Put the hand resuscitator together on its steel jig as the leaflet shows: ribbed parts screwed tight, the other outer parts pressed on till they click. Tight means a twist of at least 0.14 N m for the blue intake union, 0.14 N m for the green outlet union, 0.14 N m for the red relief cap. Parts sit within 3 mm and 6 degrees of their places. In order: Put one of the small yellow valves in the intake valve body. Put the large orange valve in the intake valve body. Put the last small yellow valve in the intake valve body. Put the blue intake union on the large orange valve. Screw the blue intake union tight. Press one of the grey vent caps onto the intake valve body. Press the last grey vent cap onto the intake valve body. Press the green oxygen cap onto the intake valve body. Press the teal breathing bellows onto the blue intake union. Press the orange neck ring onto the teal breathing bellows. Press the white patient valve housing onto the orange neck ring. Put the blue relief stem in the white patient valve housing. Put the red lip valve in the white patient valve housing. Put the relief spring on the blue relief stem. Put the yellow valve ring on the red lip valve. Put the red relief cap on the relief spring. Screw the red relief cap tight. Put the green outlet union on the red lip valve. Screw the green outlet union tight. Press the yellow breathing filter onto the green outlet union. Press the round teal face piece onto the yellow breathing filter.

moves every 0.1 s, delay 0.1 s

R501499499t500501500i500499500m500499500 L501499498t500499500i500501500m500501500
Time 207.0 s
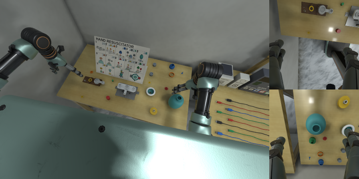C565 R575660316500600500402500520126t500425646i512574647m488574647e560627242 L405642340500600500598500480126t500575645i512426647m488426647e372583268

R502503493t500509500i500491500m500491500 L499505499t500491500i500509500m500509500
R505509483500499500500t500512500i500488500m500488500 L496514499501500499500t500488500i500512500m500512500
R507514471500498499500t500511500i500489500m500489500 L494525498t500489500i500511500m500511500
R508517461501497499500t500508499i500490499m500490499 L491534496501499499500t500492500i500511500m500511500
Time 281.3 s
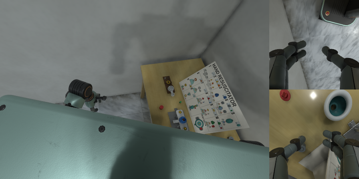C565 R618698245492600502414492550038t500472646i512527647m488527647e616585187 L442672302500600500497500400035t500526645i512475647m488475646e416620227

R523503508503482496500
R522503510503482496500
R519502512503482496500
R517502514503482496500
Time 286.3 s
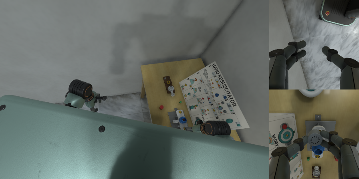C565 R586691271500600509402502482023t500480645i512521646m488519646e582614188 L442672302500600500497500400035t500526645i512475647m488475646e416620227

R496503505
R500504499
hold
hold
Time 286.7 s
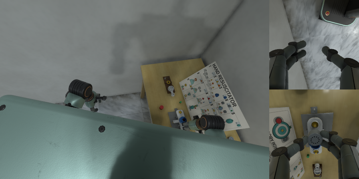C565 R584691275501600509401502486023t500480645i512521646m488519646e576618192 L442672302500600500497500400035t500526645i512475647m488475646e416620227

hold
R500506496501500501500t500516494i500486496m500489496
R501512493
R501514492502500502500
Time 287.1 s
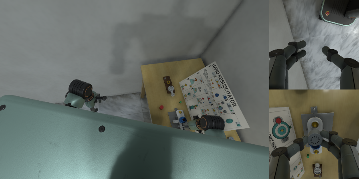C565 R584692274500600509401502486023t500480645i512521647m488519646e576618191 L442672302500600500497500400035t500526645i512475647m488475646e416620227

R500513494
R500510496
R500507499
R500506500
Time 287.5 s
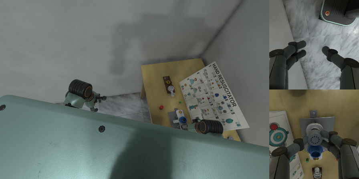C565 R584698272498599511401500486023t500480645i512521647m488520646e576617190 L442672302500600500497500400035t500526645i512475647m488475646e416620227

R500508500
R500509499
R500508499
R500507500
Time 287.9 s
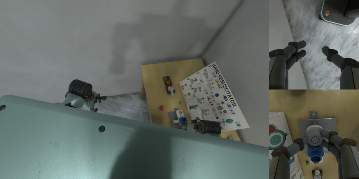C565 R584701272498599511401500486023t500480645i512521647m488520646e575618191 L442672302500600500497500400035t500526645i512475647m488475646e416620227

R500506500
R500506499i500486495m500488496
R500508499t500519492i500484494m500486495
Rt500521491i500482494m500485495
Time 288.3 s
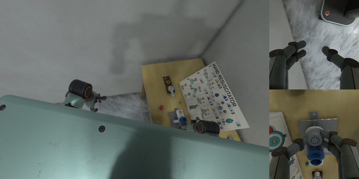C565 R584703272499599511401500486023t500480645i512520646m488519646e574618192 L442672302500600500497500400035t500526645i512475647m488475646e416620228

Rt500523490i500481493m500483494
Rt500525488i500479492m500482493
hold
Rt500519492i500484495m500486495
R500503500500500500500t500507498i500494499m500495499
R500500500t500499500i500501500m500501500
R500499500t500498500i500502500m500502500
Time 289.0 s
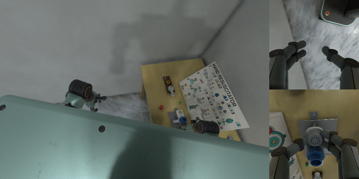C565 R584703273499599512401500486023t500480645i512521646m488519646e574618192 L442672302500600500497500400035t500526645i512475647m488475646e416620228

Rt500497500i500503500m500503500
R500499500t500496500i500504500m500504500
R500497500t500494500i500506500m500507500
R502489500i500504500m500505500
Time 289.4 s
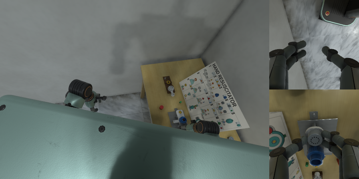C565 R584703272499599511401500486030t500476645i512524646m488523646e574618192 L442672302500600500497500400035t500526645i512475647m488475646e416620227

R504481501
R507471501500501500500
R507464499
R508465492497498503500
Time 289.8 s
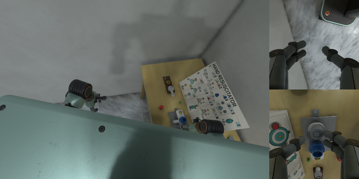C565 R586696273499599512401500487039t500472645i512528646m488527646e579616190 L442672302500600500497500400035t500526645i512475647m488475646e416620227

R511474483493497506500
R519495477491497507500
R527516473490498508500
R533527474492501507500
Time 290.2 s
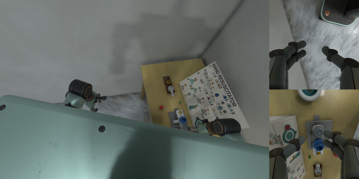C565 R591686267492600504402493484039t500472645i512528646m488527646e597606188 L442672302500600500497500400035t500526645i512475647m488475646e416620227

R536527476494503505500
R539525477496504504500
R542521479497505502500
R545516481498505501500
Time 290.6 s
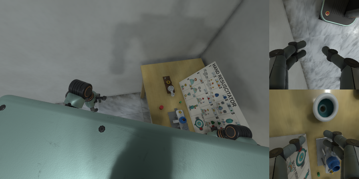C565 R605697256483598494402483488039t500472645i512528646m488527646e607600191 L442672302500600500497500400035t500526645i512475647m488475646e416620227

R547513483499505499500
R550509485501505498500
R550506487502505497500
R552502490502504495500
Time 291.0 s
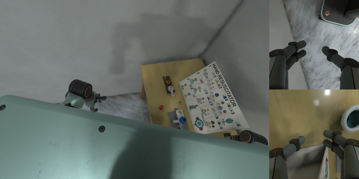C565 R625703249483598494402482496039t500472645i512528646m488527646e613596194 L442672302500600500497500400035t500526645i512475647m488475646e415620227

R550499494502503494500
R550496499504500494500
R549494504504497494500
R540493517504492494500
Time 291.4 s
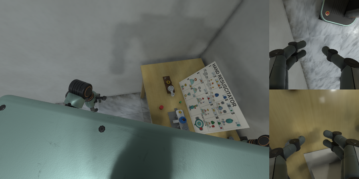C565 R648704246489599499401489499039t500472645i512528646m488527646e617594199 L442672302500600500497500400035t500526645i512475647m488475646e415620227

R530493527504488494500
R519497527504487495500
R512501522503489497500
R504502512501494498500
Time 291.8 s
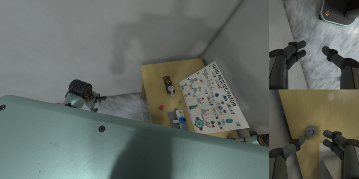C565 R662702255496600504401497484039t500472645i512528646m488527646e618597207 L442672302500600500497500400035t500526645i512475647m488475646e415620227

hold
hold
hold
hold
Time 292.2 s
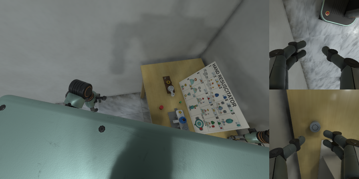C565 R663702258498600504402499479039t500472645i512528646m488527646e617599210 L442672302500600500497500400035t500526645i512475647m488475646e416620227

R499499500
R498499500
hold
hold
